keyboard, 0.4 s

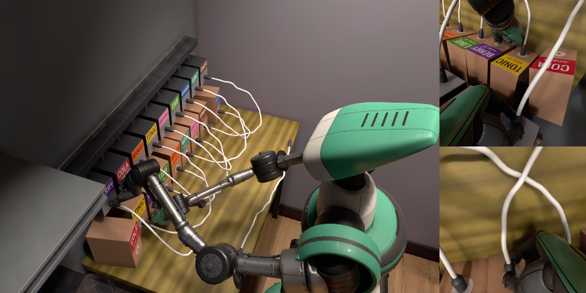R -227 1208 972, -47 30 83, -15 90 -41, 2, tips 15 36 124, 16 61 125, 7 45 62, -10 44 56, -22 42 51. L -337 995 812, -84 51 -18, -26 -67 -69, 1, tips 19 -38 122, 15 -62 126, 7 -46 63, -10 -43 56, -22 -42 51. Base. Camera 1264, 0 68 73, 100 0 0

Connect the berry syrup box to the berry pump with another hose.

R> a11 r2 w6 k1 x2 index 0 -1 -1 L> d1 z2 thumb -1 32 16 index -8 -40 20
